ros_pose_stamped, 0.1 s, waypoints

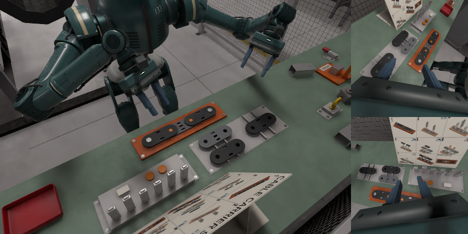R 472 -132 283, 61 23 -76, 34 -94 -1, 40. L 450 274 238, 22 -65 -73, -91 -40 8, 70. Base. Camera 861 -312 746, -55 33 -77, 52 85 -1
right_pose: {position: {x: 0.4717, y: -0.1321, z: 0.2833}, orientation: {x: -0.923, y: -0.161, z: -0.343, w: 0.063}}
right_gripper: {position: 0.0403}
left_pose: {position: {x: 0.4500, y: 0.2744, z: 0.2375}, orientation: {x: 0.788, y: -0.494, z: 0.284, w: 0.232}}
left_gripper: {position: 0.0700}
base: {forward: 0.0000, left: 0.0000, turn_left: 0.000}

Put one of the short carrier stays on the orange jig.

right_pose: {position: {x: 0.5070, y: -0.1281, z: 0.2490}, orientation: {x: -0.944, y: -0.114, z: -0.307, w: 0.043}}
left_pose: {position: {x: 0.4563, y: 0.2906, z: 0.2173}, orientation: {x: 0.797, y: -0.524, z: 0.234, w: 0.186}}
base: {forward: 0.0001, left: 0.0001, turn_left: 0.000}
